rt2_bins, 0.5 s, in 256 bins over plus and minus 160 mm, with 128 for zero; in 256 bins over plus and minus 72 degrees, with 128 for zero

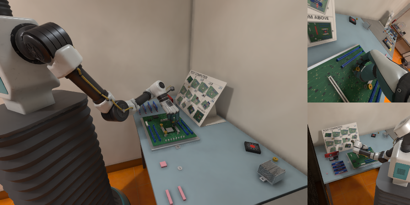R 418 -448 55, -1 -2 -100, -44 -90 2, 8, tips 15 35 125, 24 57 126, 6 58 125, -10 43 56, -22 42 51. Base. Camera -276 -680 510, 81 42 -41, 43 -90 -6

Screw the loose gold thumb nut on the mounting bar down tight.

0 128 128 129 128 128 164 199 127 110 132 130 142 130 128 140 131 128 128 129 128 128 128 128 128 128
